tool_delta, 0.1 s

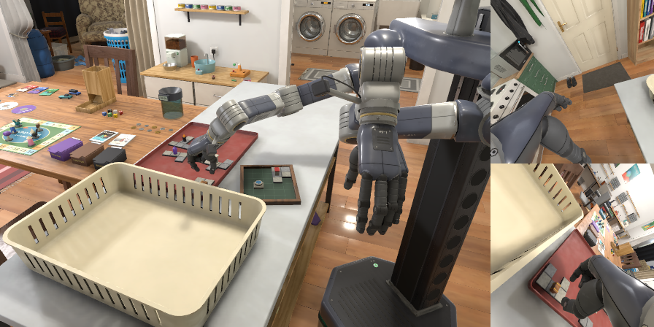R -132 581 952, 8 97 22, -95 1 31, 20, tips 15 22 124, 15 71 125, 7 43 74, -10 40 66, -21 39 59. L 190 376 499, -11 99 3, 2 -2 100, 96, tips 15 12 123, 21 -106 124, 4 -106 125, -13 -107 122, -28 -104 102. Base. Camera 659, 0 51 86, 100 1 0

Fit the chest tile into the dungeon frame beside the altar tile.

R504505505500499505501t500500500i500500500m500500500r500500500l500500499 L500500500 B500500500
